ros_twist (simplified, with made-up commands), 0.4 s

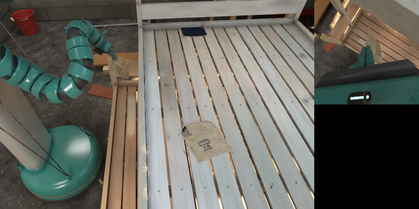R 478 169 454, 42 27 -87, 69 -72 11, 1. Camera 661 -841 1144, 3 68 -73, 100 -6 -1

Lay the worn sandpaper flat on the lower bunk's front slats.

twist: {linear: {x: -0.010, y: -0.073, z: -0.230}, angular: {x: -0.27, y: -0.05, z: 0.01}}
gripper: {position: 0.000}
